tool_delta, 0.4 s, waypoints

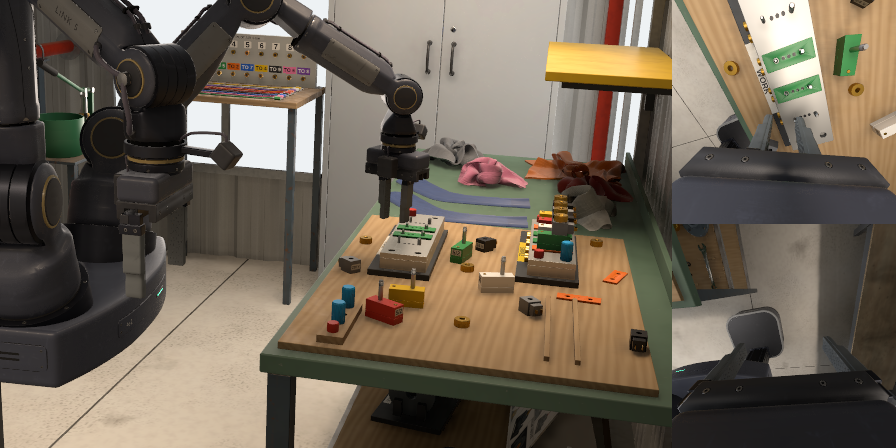R -192 358 1049, 0 100 0, -22 0 -98, 110. L 128 459 1721, 0 100 1, 81 0 -58, 32. Base. Camera 562, 1 27 96, 100 -4 0

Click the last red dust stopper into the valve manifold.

R500500500500500500500 L350554507500499491500
